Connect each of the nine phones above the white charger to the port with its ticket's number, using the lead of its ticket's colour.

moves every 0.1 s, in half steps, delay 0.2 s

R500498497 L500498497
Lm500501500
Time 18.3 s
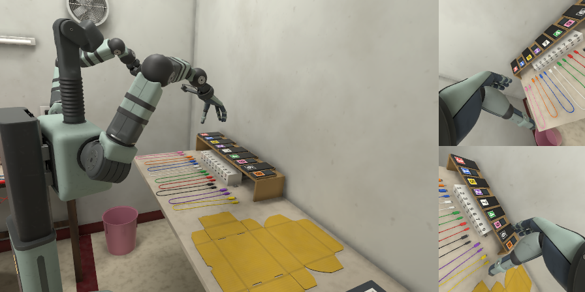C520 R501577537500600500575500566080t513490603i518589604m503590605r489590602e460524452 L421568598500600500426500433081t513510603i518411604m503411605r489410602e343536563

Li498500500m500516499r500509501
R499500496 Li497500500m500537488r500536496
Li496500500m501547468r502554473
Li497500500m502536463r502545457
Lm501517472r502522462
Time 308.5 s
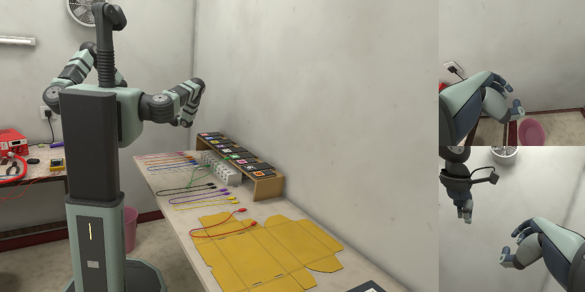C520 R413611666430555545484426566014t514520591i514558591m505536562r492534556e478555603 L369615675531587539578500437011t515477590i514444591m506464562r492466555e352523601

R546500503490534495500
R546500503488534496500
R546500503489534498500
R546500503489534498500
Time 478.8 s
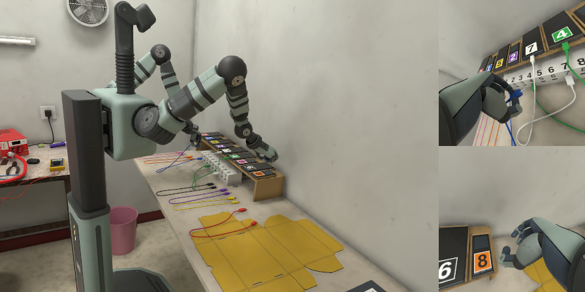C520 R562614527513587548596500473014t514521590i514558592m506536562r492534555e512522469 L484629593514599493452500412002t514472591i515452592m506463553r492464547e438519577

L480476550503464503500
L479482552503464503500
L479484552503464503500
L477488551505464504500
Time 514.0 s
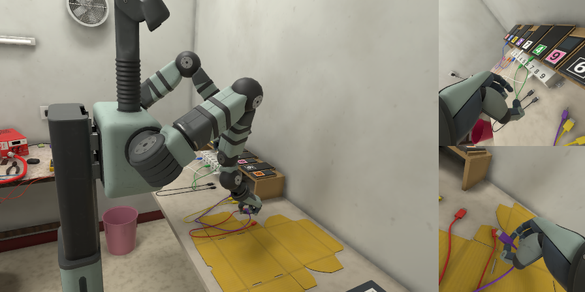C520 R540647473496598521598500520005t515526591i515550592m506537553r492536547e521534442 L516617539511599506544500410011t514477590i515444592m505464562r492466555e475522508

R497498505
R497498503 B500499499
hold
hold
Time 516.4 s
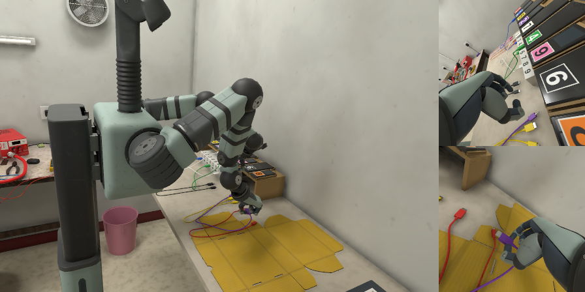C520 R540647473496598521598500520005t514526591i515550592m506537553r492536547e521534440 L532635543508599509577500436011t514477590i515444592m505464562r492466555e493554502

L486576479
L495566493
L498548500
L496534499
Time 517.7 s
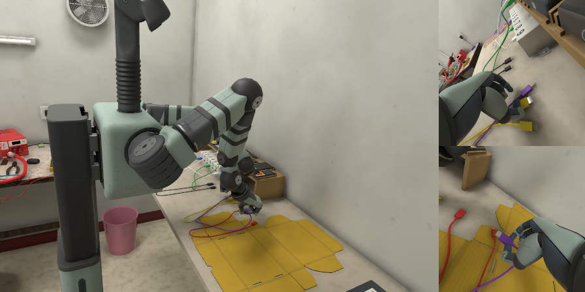C520 R540647473496598521598500520005t514526591i515550592m506537553r492536547e521534440 L526660531510599509575499434011t514477590i515444592m505464562r492466555e495567502

L512504503502520482500
L510508502499518484500
L506510501500512490500
L500512500e500516510
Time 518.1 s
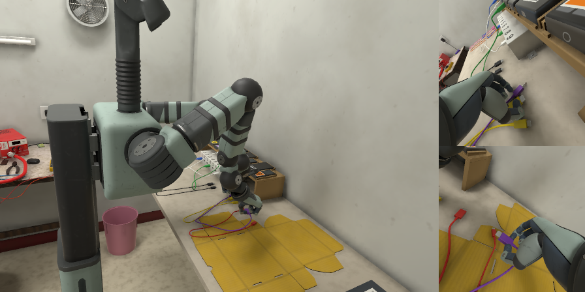C520 R540647473496598521598500520005t514526591i515550592m506537553r492536547e521534440 L529661531521597508566492425011t514477590i515444592m505464562r492466555e494563505

Le500516510
L494502501
L489502504
Rt503516492i504483488 L482502506
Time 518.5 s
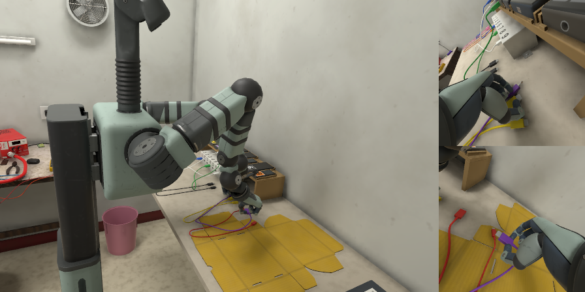C520 R540647473496598521598500520005t514526591i515550592m506537553r492536547e521534440 L530663532526596507561490422011t514477590i515444591m505464562r492466555e494563508

L476502509i499498501
L473500511
L473500513i499498501
L471498512
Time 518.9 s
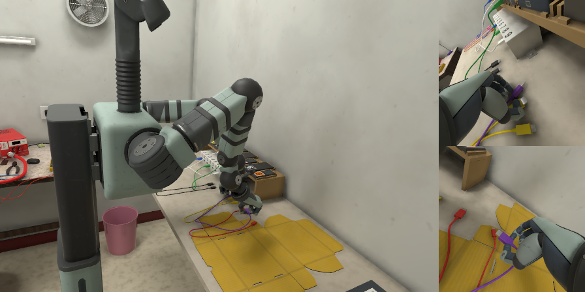C520 R540647473496598521598500520005t515526591i515550592m506537553r492536547e521534440 L527664533525596507561490422011t514477590i514444591m505464562r492466555e493562511

L473498511i500501500
L478498510i500501500
L482498506
L489496504
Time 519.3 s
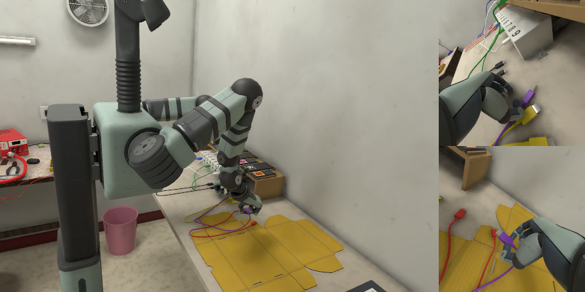C520 R540647473496598521598500520005t516526591i515550592m506537553r492536547e521534440 L521664536526596507561490422011t514477590i514443592m505464562r492466555e492560515

L494490501
L496482499500500502500
L488482497500498510500
L478486497500494518500
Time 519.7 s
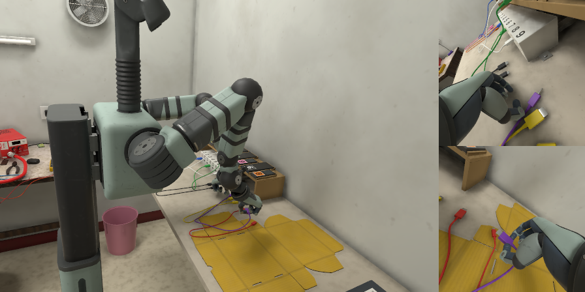C520 R540647473496598521598500520005t516526591i515550592m506537553r492536547e521534440 L519663537525596507561490422011t514477590i514444592m505464562r492466555e491558516

L476490497500494520500
L478496497500494518500
hold
L494498499501500504500
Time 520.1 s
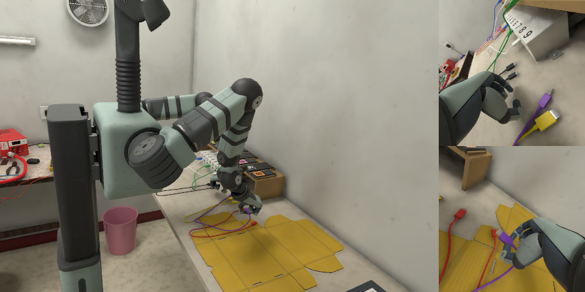C520 R540647473496598521598500520005t516526591i515550592m506537553r492536547e521534440 L515660536513599507565497424011t514477590i514444592m505464562r492466555e492557515

hold
L498500500500500500500
L500500500500500498500
L510500500503504495500
Rt500516492 L524498501506508491500
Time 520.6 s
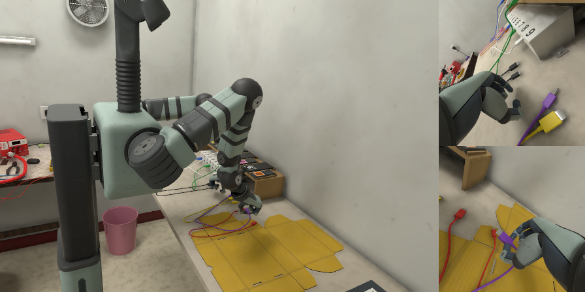C520 R540647473496598521598500520005t516526591i515550592m506537553r492536547e521534440 L514660536509599508566500424011t514477590i514444592m505464562r492466555e492558513

L540500504511512486500
L552500505514514483500
L551504503512512484500
L542508503506508489500e506536493
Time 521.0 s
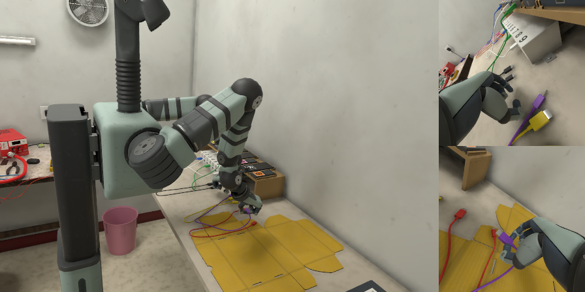C520 R540647473496598521598500520005t515526591i515550592m506537553r492536547e521534440 L520660537516598512561500421011t514477590i514444592m505464562r492466555e493559511

L522514503e504538501
L505518503e502526502
L498514500e502520502
L496508499
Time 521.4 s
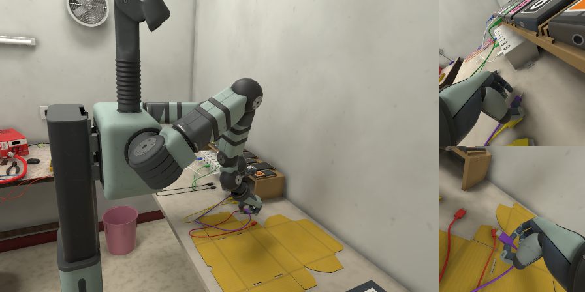C520 R540647473496598521598500520005t515526591i515550592m506537553r492536547e521534440 L529662538524596516556500417011t514477590i514444592m505464562r492466555e494565508

L498506500
L498506500
Lt500500501
Lt500499501i500502500
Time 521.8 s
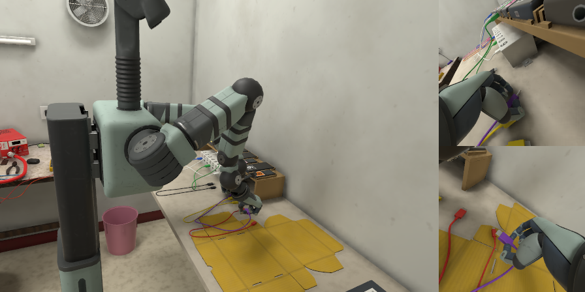C520 R540647473496598521598500520005t515526591i515550592m506537553r492536547e522534441 L529665538525596516556500417011t514477590i514444592m505464562r492466555e494568509

Lt500496501i501505500
Lt500496500i501505500
Li501505500
Lt499498500i500505500
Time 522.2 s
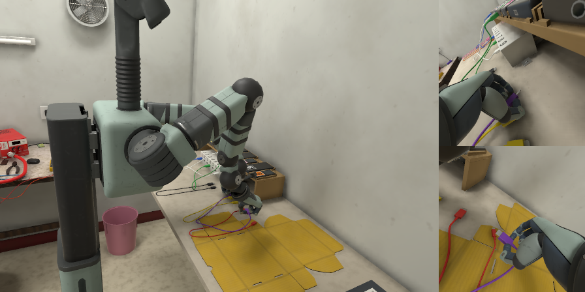C520 R540647473496598521598500520005t515526591i515550592m506537553r492536547e522534441 L529665538525596516556499417009t515476590i515446592m505464562r492466555e494568509

Lt499498500i500505500
Lt499501500i500502499
Lt500498498i501503497m500500498r500500498
L496500499t500497498i501503497m500500497
